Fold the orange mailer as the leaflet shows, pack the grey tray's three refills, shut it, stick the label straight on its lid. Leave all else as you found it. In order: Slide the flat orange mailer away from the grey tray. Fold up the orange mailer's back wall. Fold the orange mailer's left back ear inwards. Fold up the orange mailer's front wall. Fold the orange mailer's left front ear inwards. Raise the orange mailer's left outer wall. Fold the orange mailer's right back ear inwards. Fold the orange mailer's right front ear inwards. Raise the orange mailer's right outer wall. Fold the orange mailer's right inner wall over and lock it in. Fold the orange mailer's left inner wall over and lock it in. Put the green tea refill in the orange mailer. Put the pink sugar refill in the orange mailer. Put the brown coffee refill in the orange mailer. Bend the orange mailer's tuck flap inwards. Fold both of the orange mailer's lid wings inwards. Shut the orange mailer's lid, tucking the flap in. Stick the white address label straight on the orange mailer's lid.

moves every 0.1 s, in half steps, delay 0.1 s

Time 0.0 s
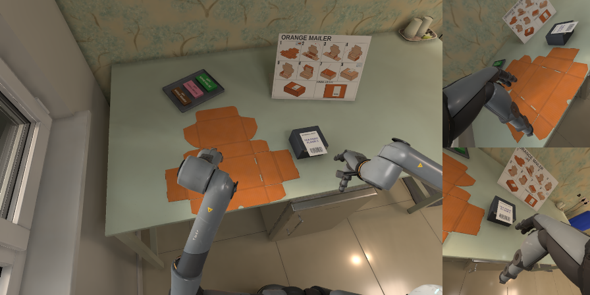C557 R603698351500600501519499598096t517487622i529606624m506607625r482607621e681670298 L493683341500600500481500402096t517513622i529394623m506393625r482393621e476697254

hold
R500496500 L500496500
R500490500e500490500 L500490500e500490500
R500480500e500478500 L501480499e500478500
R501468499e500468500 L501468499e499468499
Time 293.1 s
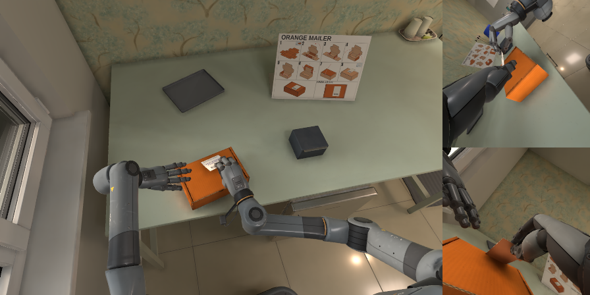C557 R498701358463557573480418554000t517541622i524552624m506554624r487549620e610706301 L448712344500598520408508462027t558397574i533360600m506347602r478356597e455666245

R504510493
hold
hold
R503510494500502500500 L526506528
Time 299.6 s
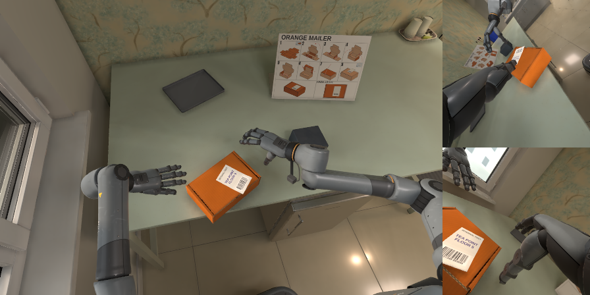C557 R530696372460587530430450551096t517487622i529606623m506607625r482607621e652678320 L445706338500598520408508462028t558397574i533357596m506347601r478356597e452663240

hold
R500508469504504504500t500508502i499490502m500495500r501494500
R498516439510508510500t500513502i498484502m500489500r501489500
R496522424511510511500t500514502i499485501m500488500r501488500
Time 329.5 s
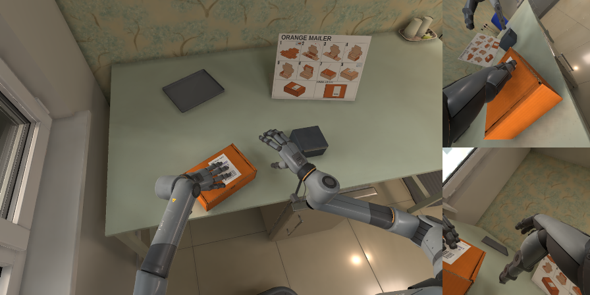C557 R542692370450563559465423553096t517487622i529606623m506607625r482607621e658699301 L485728350499598522417511446030t558397574i534355594m506345599r478356597e457675241

Li499506507m500504505
hold
Li499506507
Li499506507m500505506
Li499507507m500505506
hold
Li499507507m500505506
hold
Li499507507
Li499507508m500505505
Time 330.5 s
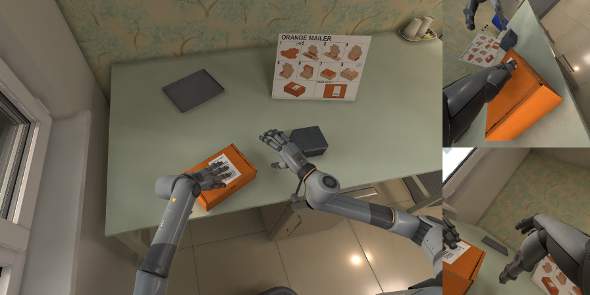C557 R542692370450563560465423553096t517487622i529606623m506607625r482607621e658699301 L485728350500598522417512446028t558397574i533357596m506347601r478356597e457676241

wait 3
Li499506507
hold
hold
Li499505506
Li499506506
hold
hold
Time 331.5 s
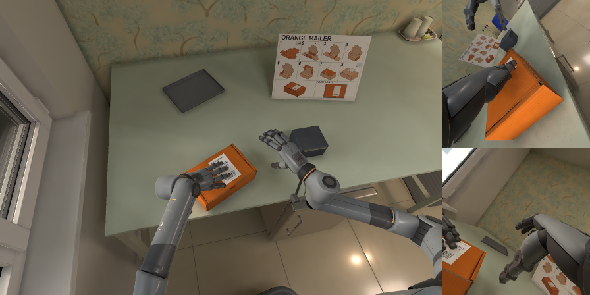C557 R542692370450563559465423553096t517487622i529606623m506607625r482607621e658699301 L485728350500598522417512446028t558397574i533357597m506347601r478356597e457676241

Li499506506
Li499507506
hold
hold
Li499506506m500504505
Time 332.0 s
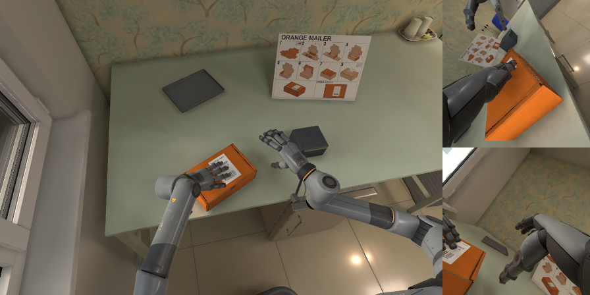C557 R542692370450563559465423553096t517487622i529606623m506607625r482607621e658699301 L485728350500598522417512446028t558397574i533358596m506347601r478356597e457676241

Li499505506
R500498506 L496514499
R510492513 L496504499
R520486520 L499494499i499507508m500504504
R524484521 L499488499
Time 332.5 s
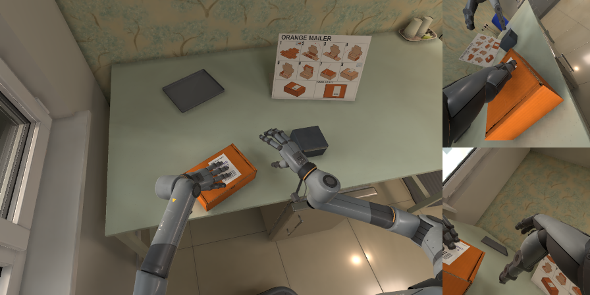C557 R543691371450563560465423553096t517487622i529606623m506607625r482607621e659698301 L485727350499598521417511446027t558397574i533358597m506348602r478356597e456675241

R524482518 L491478497m500503503
R523482514 L480464492m500501501
R524482515 L464452485i500499498m500498497
R523482517 L442452474i501495494m500496496
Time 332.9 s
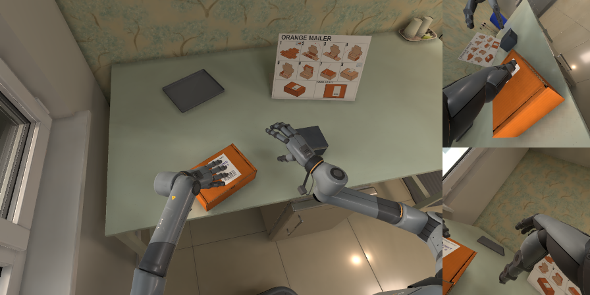C557 R548687375450563559465423553096t517487622i529606623m506607625r482607621e663694302 L482721349497598520416508446023t558397574i532364603m506351605r478356597e455671240

R520486514 L426456467i501494494
R510492507 L419458466
L419458466i500498498
R500500500 L419458466e488468475
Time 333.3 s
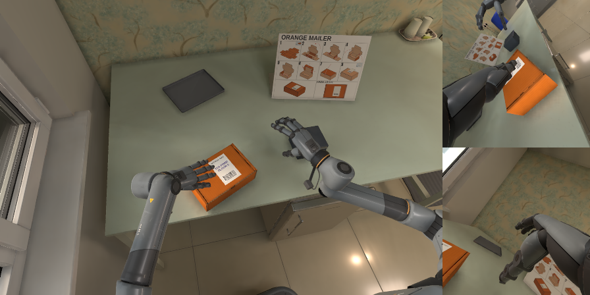C557 R552685378450563559465423553096t517487622i529606623m506607625r482607621e665692302 L467712342497598520416508446028t558397574i533358597m506347601r478356597e451666233

L433464471
L464478485
hold
L500500503
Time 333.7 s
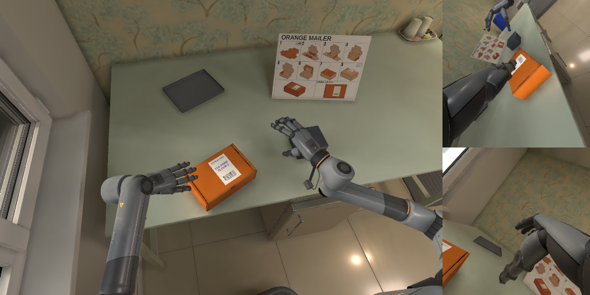C557 R552685378450563559465423553096t517487622i529606623m506607625r482607621e665692302 L455706337497598520417508446028t558397574i533357596m506347601r478356597e450662230

hold
hold
hold
R499498496
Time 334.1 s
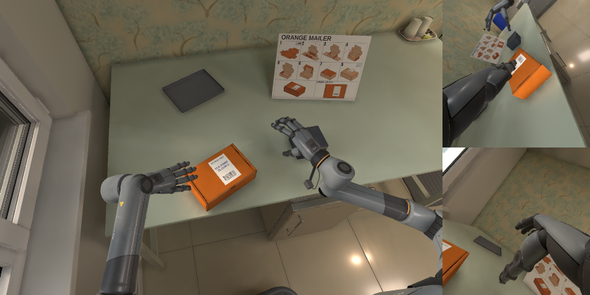C557 R552685378450563559465423553096t517487622i529606623m506607625r482607621e665692302 L456706338497598519417508445028t558397574i533357596m506347601r478356597e450662231

hold
hold
hold
hold
